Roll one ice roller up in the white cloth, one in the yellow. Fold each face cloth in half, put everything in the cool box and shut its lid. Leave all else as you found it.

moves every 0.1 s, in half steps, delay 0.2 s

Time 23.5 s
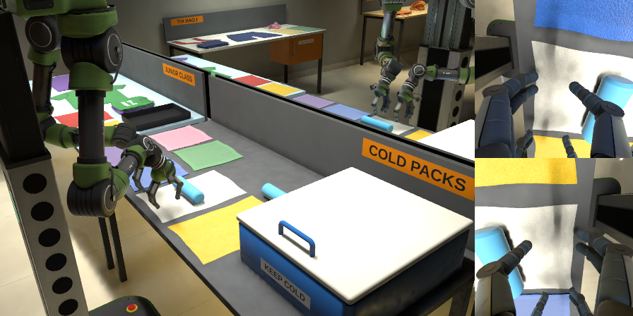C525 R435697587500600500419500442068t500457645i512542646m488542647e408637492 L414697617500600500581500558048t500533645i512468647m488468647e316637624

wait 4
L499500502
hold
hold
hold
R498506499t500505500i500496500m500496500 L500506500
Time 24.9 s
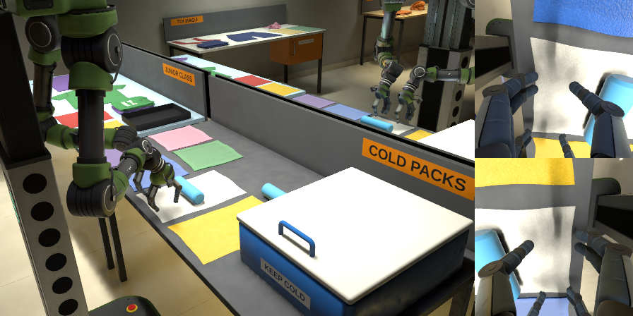C525 R434699586500600500419500442062t500460645i512540647m488540647e409636491 L415699616500600500581500558048t500533645i512468647m488468647e317637624

R497526498i500495500m500495500 L500526500
R497522498t500507499i500495499m500495499 L500522500
R498514499t500515497i500488498m500488498 L500516500
R498508499498500499500t500503500i500497500m500497500
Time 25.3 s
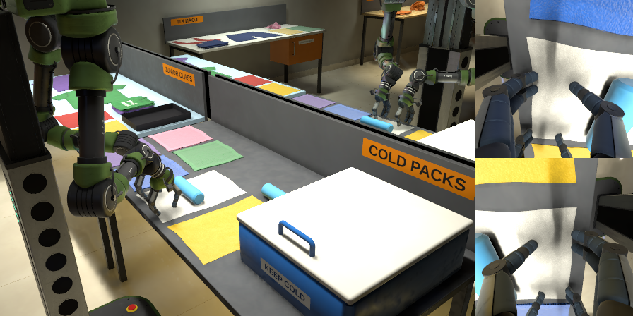C525 R433704586500600500419500442051t500466645i512534647m488534647e409637491 L415704616500600500581500558048t500533645i512468647m488468647e317638624

Rt500496501i500501501m500501501
Ri500505501m500505501
hold
hold
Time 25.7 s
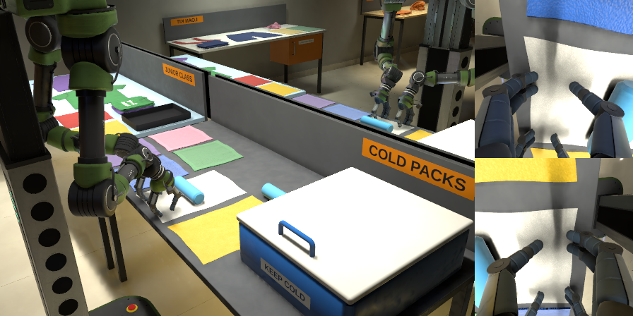C525 R433706586500600500419500442039t500473645i512528646m488528646e409637491 L415706616500600500581500558048t500533645i512468647m488468647e317638624

hold
hold
R499500502
hold
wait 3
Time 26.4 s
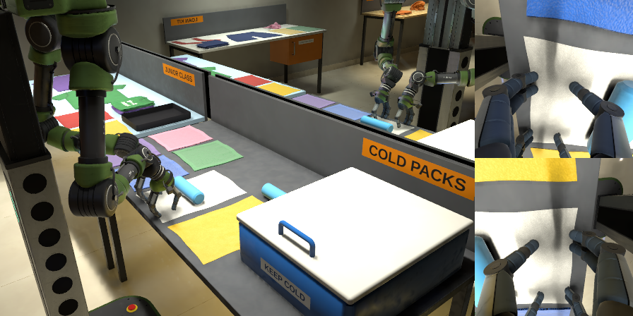C525 R433706586500600500419500442047t500468645i512532646m488532647e410637491 L415706616500600500581500558048t500533645i512468647m488468647e317638624

R500502500 L498502499
R500504500 L498504499
R500506500 L500506500
R500506500 L500506500
R500506500 L500506500
L500506500500498500500
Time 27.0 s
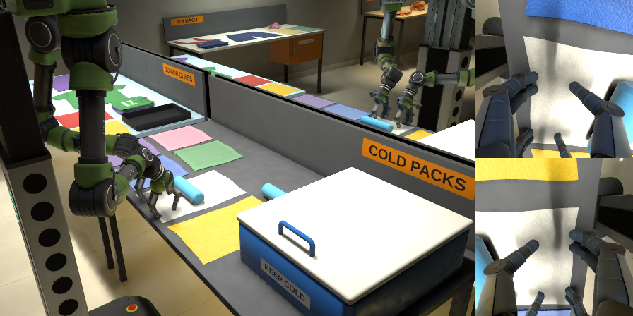C525 R433706586500600500419500442047t500468645i512532646m488532646e410637492 L415706616500600500581500558048t500533645i512468647m488468647e317638624

R500506500 L500504500i500501500
hold
hold
Rt500504500i500496500m500496500 Lt500496500i500504500m500505500
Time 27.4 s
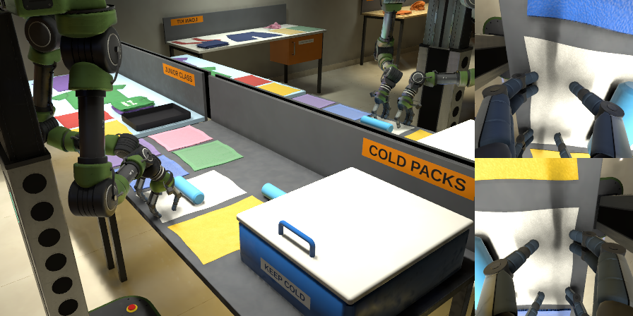C525 R433707586500600500419500442047t500468645i512532646m488532646e409637492 L415706616500600500581500559048t500533645i512468647m488468647e318638624

R502504501 L503504502t500495500i500505500
R503504502t500505500 L505504503t500495500m500505500
R505504503t500505500i500496500m500496500 L506504506t500495500i500505500m500505500
R508504502t500505500i500496500m500496500 L506504506t500495500i500505500m500505500
R508504502t500504500 L506504506t500495500i500505500m500505500
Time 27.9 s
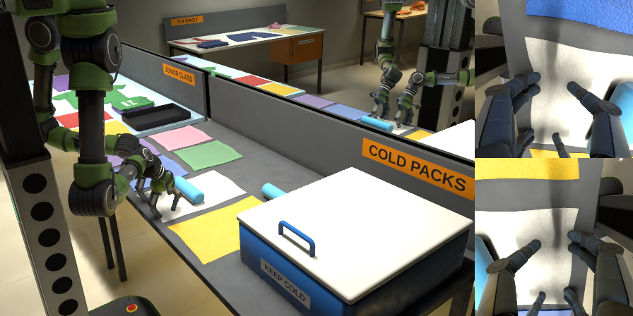C525 R433707587500600500419500442040t500472645i512529646m488529646e409637492 L415706616500600500581500559040t500529646i512472646m488472647e318638624

R508504502t500504500i500496500m500496500 L507504504t500495500i500505500m500505500
R507504504t500504501i500496501m500496501 L507504504t500495500i500504500m500505500
R509504505t500504501 L506504506t500495500i500504500m500504500
R509506505t500505500i500496500m500496500 L506504506t500495500i500504500m500504500
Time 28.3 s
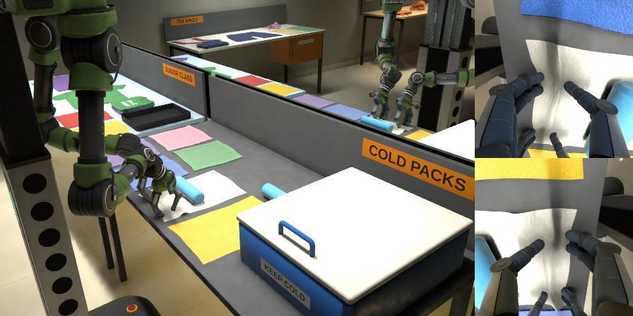C525 R435707587500600500419500442031t500477645i512525646m488525646e409637493 L417706617500600500581500559029t500524646i512477646m488477646e319638623

R507506504t500506500i500495500m500496500 L506504506t500495500i500504500m500504500
R507506504t500506500i500495500m500495500 L506504506t500495500i500504500m500504500
R507504504t500505500 L506506506t500495500i500504500m500504500
R508506502t500506499i500495500m500496500 L506506506t500495500i500504500m500504500
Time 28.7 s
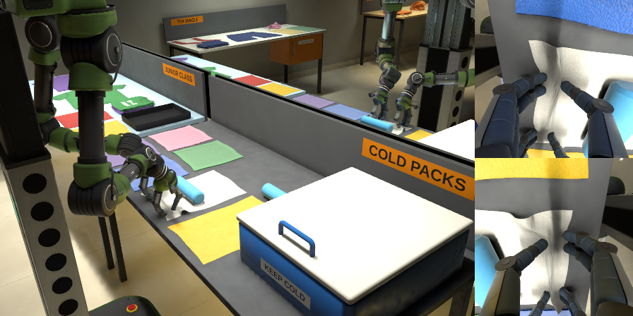C525 R436706588500600500419500442022t500483646i512521646m488522646e408638494 L418706618500600500581500559020t500519646i512482646m488482646e319639622

R508506502t500506499i500495500m500496500 L506504506t500495500i500504500m500504500
R510504503t500505500m500496500 L506504506t500495500m500504501
R507504504t500504500i500496500m500496500 L506504506t500495500i500504501
R505504503t500504501i500496501m500496501 L504506505t500495500i500504501m500504501
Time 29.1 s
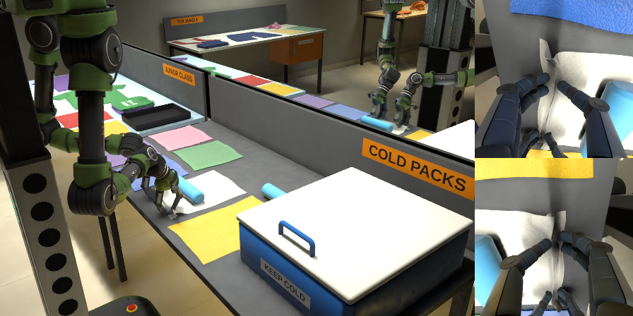C525 R437707589500600500419500442011t500489645i512516646m488517646e408638495 L419707619500600500581500559010t500513646i512486646m488486646e320639622

Rt500504500m500496500 Lt500495500i500504500m500505500
R501506498t500505500i500496500m500495500 L502506501t500495500i500505500m500505500
Rt500506500i500494500m500494500 Lt500494500i500505500m500505500
R501506498t500501500 L500504500t500494500m500505500
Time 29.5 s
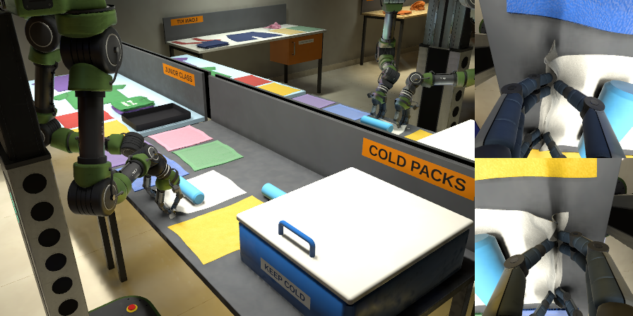C525 R438706590500600500419500442004t500493646i512513647m488514647e408638496 L420706619500600500581500559001t500508646i512490646m488491646e321639621

Rt500500499i500494500m500493499 Lt500499499i500506500m500501500
Ri500493499m500498499 Li500507499
Ri500493499 Li500507499
Ri500494499 Lt500497499m500502499
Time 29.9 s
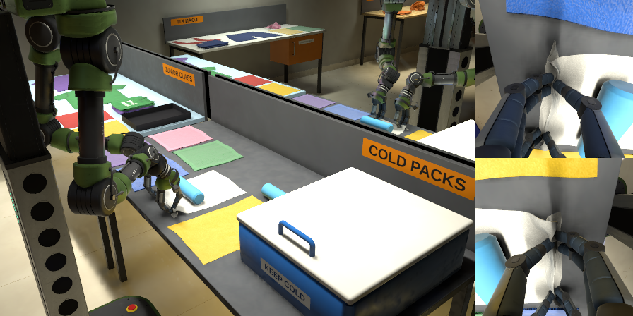C525 R438706590500600500419500442001t500492646i512509647m488512648e408638496 L420706619500600500581500559000t500508647i512492648m488491647e321639621

Rt500507497i500496498m500494498 Lt500488494i500508496m500508496
Rt500516492i500489495m500486495 Lt500479489i500514492m500515493
Rt500524486i500483491m500480491 Lt500472484i500519489m500521490
Rt500525485i500481490m500481491 Lt500473484m500520490
hold
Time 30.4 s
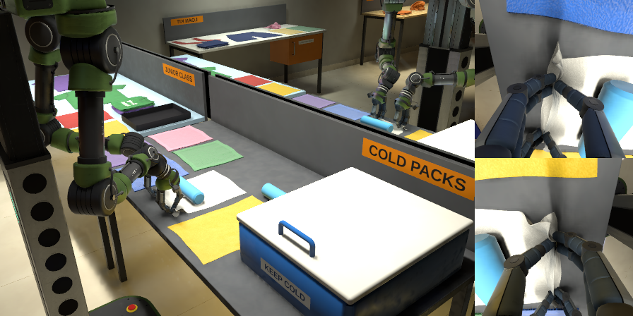C525 R438706590500600500419500442000t500493645i512507647m488510646e408638496 L420706619500600500581500559000t500508646i512495647m488492646e321639621

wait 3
R503498499499500502500 L501498503497500501500
R506492501498500503500 L505490503496502502500
R509484505497502505500 L509482505495502504500
R512476507496502507500 L512474507496502507500
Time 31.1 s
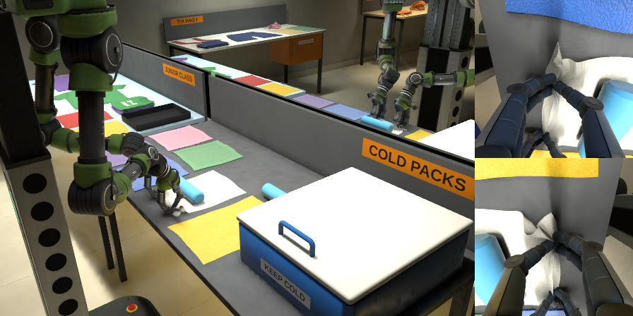C525 R438706590500600500419500442000t500494645i512507646m488508646e408638496 L420706619500600500581500559000t500507646i512495646m488493646e321639621

R514470511495500509500t500523486 L514470508495500509500
R516468512495500509500 L515468509492500509500
R520468514494500510500 L517466510491500511500
R521466515491500511500 L518466513490500513500
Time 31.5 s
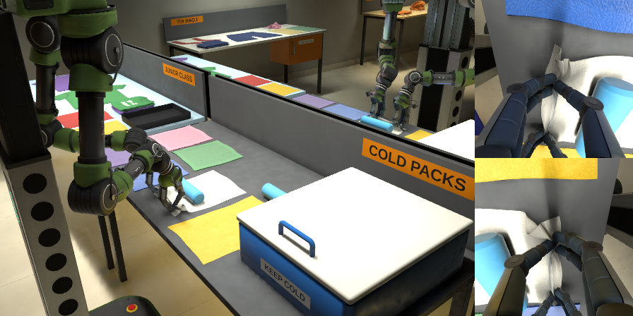C525 R440703591497600498418496442000t500494645i512506646m488508646e406639498 L421703620497600498581504558000t500507646i512495646m488493646e323640619

R523464516490500513500 L520466514491500515500
R525464517489500514500 L521466515491500515500
R526466518488500516500 L523468516489500514500
R527470521488500516500 L524470519488500516500
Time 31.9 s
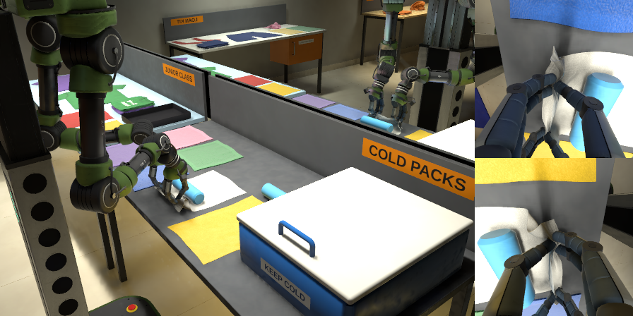C525 R443698593491599494419489442000t500494645i512506646m488508646e406641505 L424698622490599492581512558000t500507646i512495646m488493646e329641617

R529474522488500516500 L527472521488500516500
R531476523488500516500 L529474522490500517500
R533476522488500516500 L531478523491500515500
R533480522489500514500 L533482522489500514500
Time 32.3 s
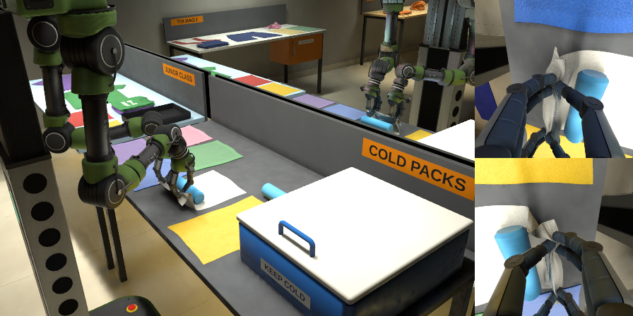C525 R447693596482598487420478444000t500494645i512506646m488508646e408643515 L428693625482597486579523557000t500507646i512495646m488493646e338643616

R533484522489500514500 L532486524489500514500
R531490523489500514500 L532490521489500514500
R529494522490500513500 L529494522492500514500
R527498521490500513500 L528498519492500514500
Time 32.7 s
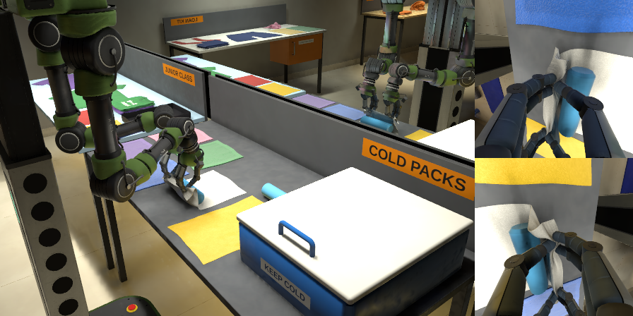C525 R452690600474595481423468445000t500494644i512506646m488508646e413644525 L433690629474595481577533555000t500507646i512495646m488493646e350644617

R526500518491500511500 L526500518493500512500
R525502517493500512500 L525502517491500511500
R521502515494500510500 L523502516492500509500
R518502513495500509500 L520502514493500508500
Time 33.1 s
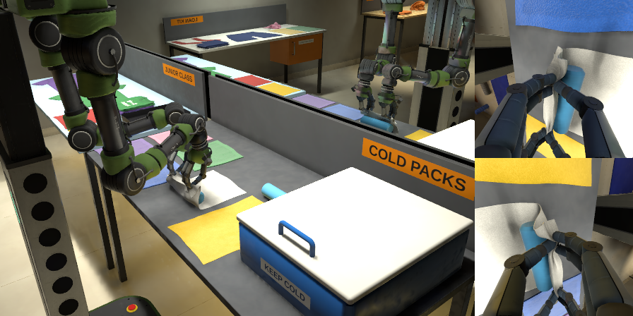C525 R457689603467591476426459447000t500494644i512506646m488508646e418643534 L438690632466591476574541553000t500507646i512495646m488493646e359643619

R512502507 L511502509
R507500504
hold
hold
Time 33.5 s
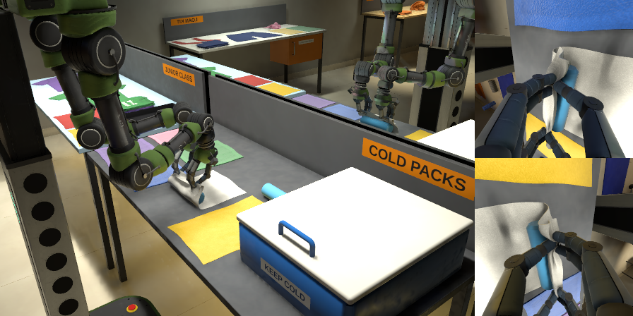C525 R460690605462588473428453449000t500495644i512506646m488508646e422643539 L441690634462588472572547551000t500507646i512495646m488493646e366642621

hold
R504500505499500502500 L505498503499500502500
R511500509498498503500 L512500507498500503500
R517502515495498504500 L520502510497500505500
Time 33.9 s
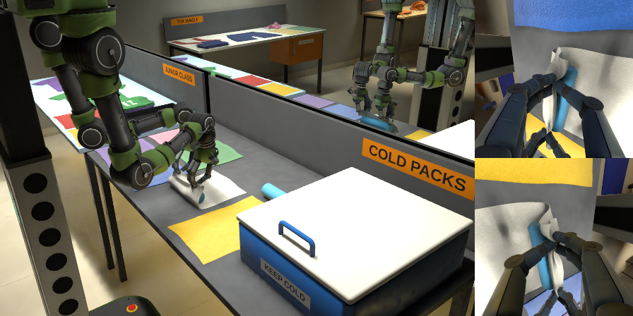C525 R460690606462588473428453449000t500495644i512506646m488508646e422642540 L441690634462588472572547551000t500507646i512495646m488493646e366642621

R520504517494498506500 L523504512496500507500
R522506518494500506500 L525506513496500507500
R524508519496500507500 L526506515496500507500
R525510517496500507500 L525510517496500507500
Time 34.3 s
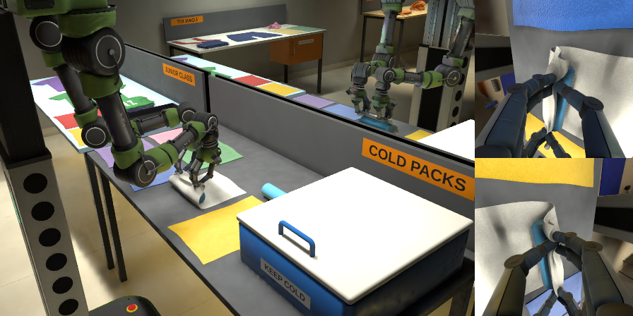C525 R463690607460587471429451449000t500495644i512506646m488508646e424642543 L444690636460587471571550550000t500507646i512495646m488493646e370641622

R525514517496500507500 L523514516496500507500
R521518515494500506500 L521518515497500505500
R518520513495500504500 L518520513497500505500
R516520512497500505500 L516520512
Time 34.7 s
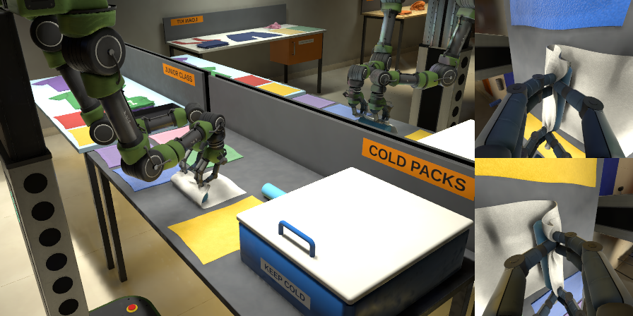C525 R467692610456584469431446451000t500495644i512506646m488508646e429640549 L448692638456584469569554549000t500507646i512495646m488493646e377639624

R511518509498500503500 L511516509498500503500
R506514506 L507512504
L502508501
hold
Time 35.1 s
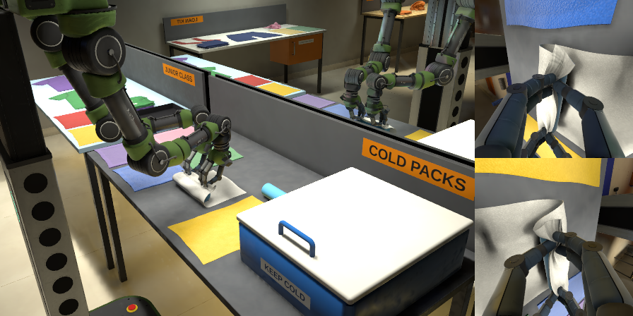C525 R470695613454582467433443452000t500495644i512506646m488508646e432638553 L451695641454583467567556548000t500507646i512495646m488493646e382638626

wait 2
R498502496t500521488i500482491m500484492 L499500497t500475485i500518490m500518491
R499498497501500498500t500507496i500496497m500497498 L500496496501500498500t500490493i500504496m500505497
R499496497502500497500t500477503i500523502m500522502 L503492495502500497500t500520501i500478502m500478502
R499494497504500493500t500459502i500536501m500540501 L503490495503500495500t500540501i500461501m500464502
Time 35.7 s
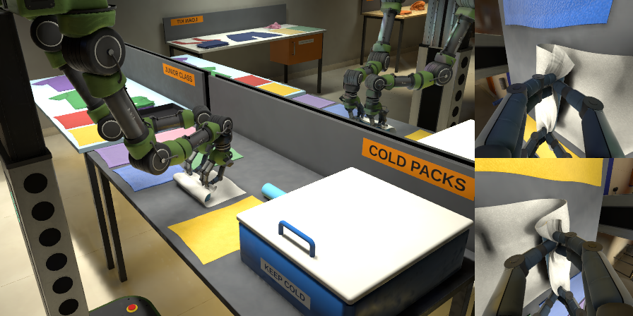C525 R470695613454582467433443452000t500495644i512506646m488508646e433637554 L452696641453582467567557548000t500507645i512495646m488493646e383637627

R499490497507500492500t500457502i500544500m500541501 L502488497504500493500t500542502i500461502m500457501
R497488498508500491500t500469499i500529499 L499488497505500491500t500531499i500473499m500471499
R497490498508500491500m500512499 L497490498506500490500t500514498i500484498
R497490498508500486500t500494499 L495490497508500486500
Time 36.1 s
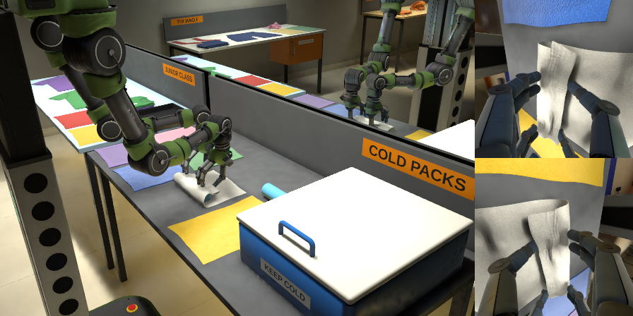C525 R471695613456584468432445451057t500463647i512536648m488538648e432638553 L453695641455584468568555549056t500538647i512465648m488464648e382638626

R495492497509500485500 L495492497511500486500
R495492497511500486500 L495492497512500484500
R495492497512500484500 L495494497512500484500
R496494495512500484500 L495494497512500484500
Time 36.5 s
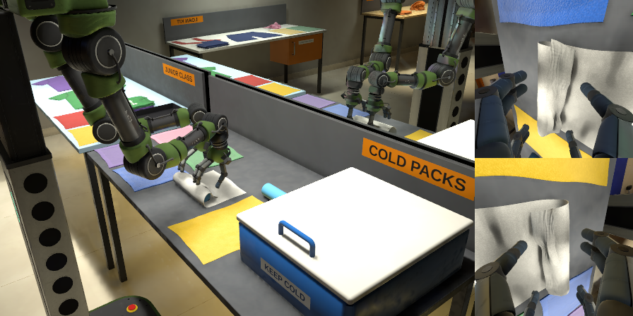C525 R471693613461588472429452449085t500448645i512550647m488550647e429640549 L452693640461588472571548551084t500551645i512450646m488450647e378639624

R495494497512500484500 L496494495512500484500
R493496496512500484500 L496494495512500484500
R495496497512500484500 L495494497512500484500
R494496494512500484500 L493496496512500484500
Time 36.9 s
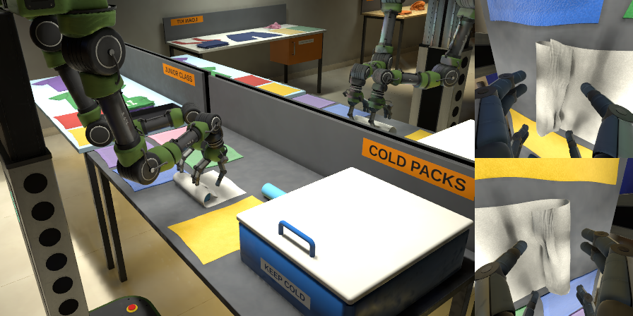C525 R470693613469593478425462446085t500448645i512550647m488550647e425641545 L452692640469592478575538554085t500552645i512450646m488450647e372641622

R495494497513500482500 L493496496513500482500
R495496497513500482500 L493496496511500481500
R495496497512500484500 L495496497510500483500
R496498495512500484500 L495498497512500484500
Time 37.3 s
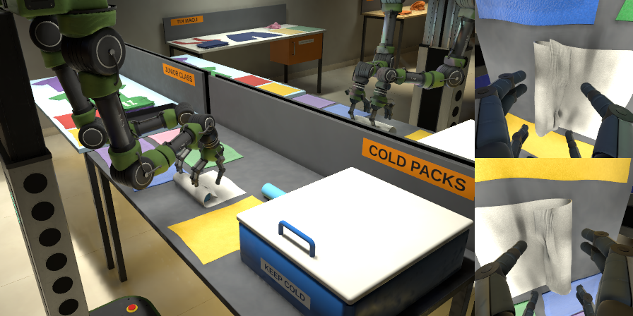C525 R470692613478596484422473444085t500448645i512550647m488550647e422643539 L452692640477596484578528556085t500552645i512450646m488450647e366642620

R496498495511500486500 L497498498511500486500
R495498497511500486500 L495498497511500486500
R495498497508500486500 L496498495508500486500
R495500497508500486500 L496500495510500487500
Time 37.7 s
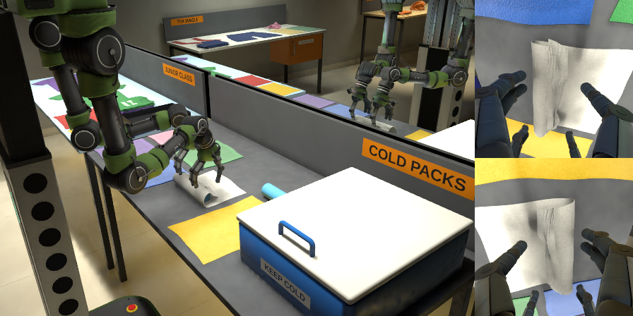C525 R469692612487599491420484442085t500448645i512550647m488550647e418643534 L451692640486599490580517557085t500552645i512450646m488450647e360643619

R495502497507500488500 L495500497509500489500
R495502497509500489500 L495502497509500489500
R495502497509500489500 L495502497507500488500
R495502497508500491500 L495502497506500490500
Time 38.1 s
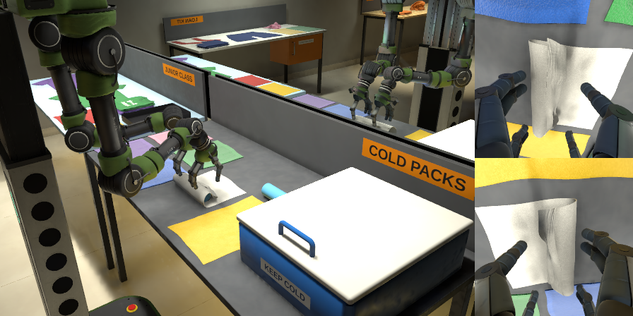C525 R469692612494600495419492442085t500448645i512550647m488550647e415644530 L451692639494600495581508558085t500552645i512450646m488450647e355644618

hold
L497502498502500497500
R499500497501500498500
L500500500
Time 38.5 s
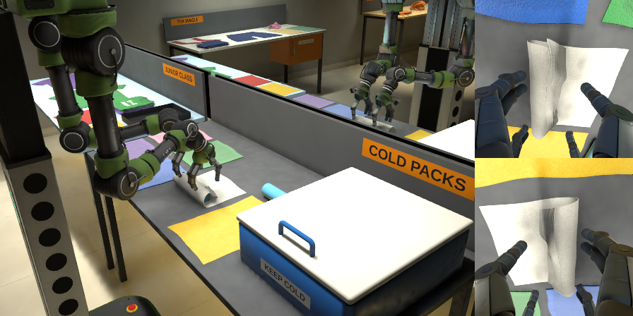C525 R469692612499600499419499442085t500448645i512550647m488550647e413644527 L450692639499600499581502558085t500552645i512450646m488450647e351644617

hold
hold
R500502500 L500502500
R501506503 L502506501
R504510505 L505510503501500498500
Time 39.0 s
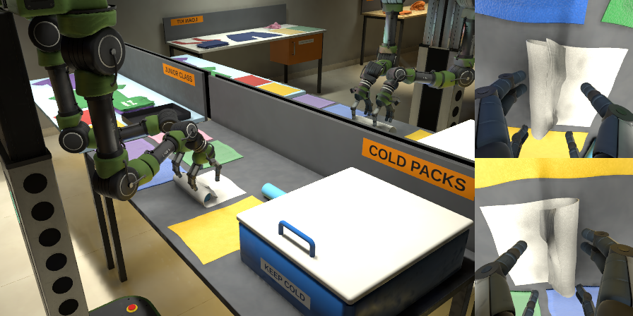C525 R469692612500600500419500442085t500448645i512550647m488550647e413644526 L451692639500600499581501558085t500552645i512450646m488450647e351644617

R506510506 L507510504
R507510504501500498500 L507510504503498499500
R505510503 L505508503
L503506502
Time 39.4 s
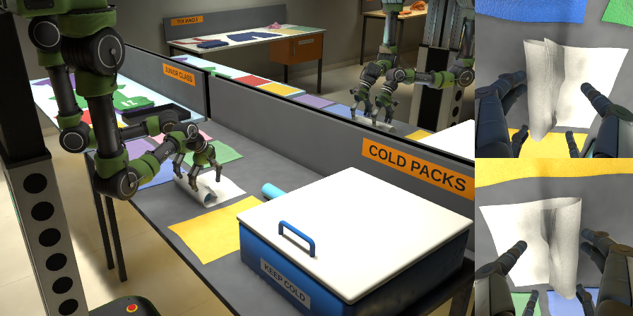C525 R469694613500600500419500442085t500448645i512550647m488550647e413644527 L451694640500600499581500558085t500552645i512450646m488450647e352644617

hold
hold
hold
R500498500
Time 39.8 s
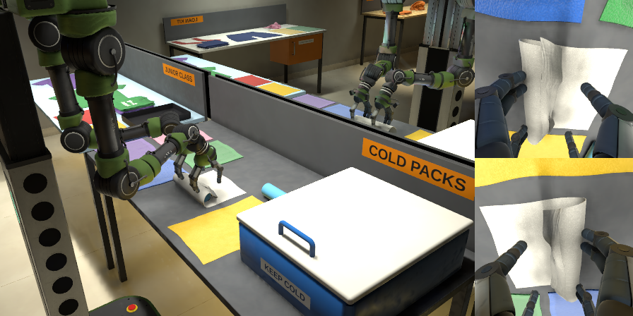C525 R470695613500600500419500442085t500448645i512550647m488550647e414644527 L452695640500600500581500559085t500552645i512450646m488450647e353644617

R506496506 L507498504
R516494512 L515496509
R522494518 L523494516
R527496521 L528494519
R527498521 L529498522
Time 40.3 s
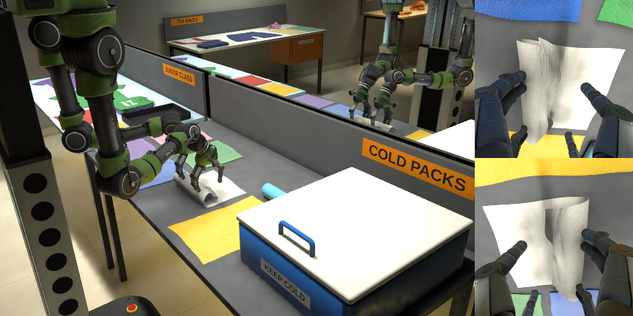C525 R472695614500600500419500442085t500448645i512550647m488550647e414644528 L454695641500600500581500559085t500552645i512450646m488449647e354644618

R530500520i500499500 L529502522m500502500
R530502520 L529502522
R532502521m500498500 L529504522i500502500
R531502523i500498500 L531504523i500502501m500503500
